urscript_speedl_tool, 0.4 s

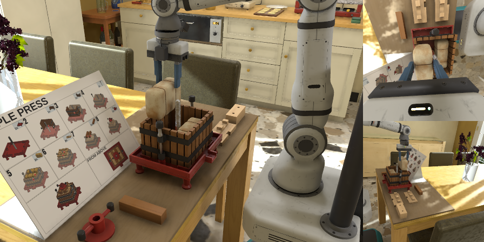R -40 358 934, -1 100 1, 89 1 -46, 51. Camera 625, 0 46 89, 100 0 0

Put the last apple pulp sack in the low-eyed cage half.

speedl(in_tool([0.000, 0.015, 0.011, 0.00, 0.00, 0.00]), a=5)
rq_move(167)
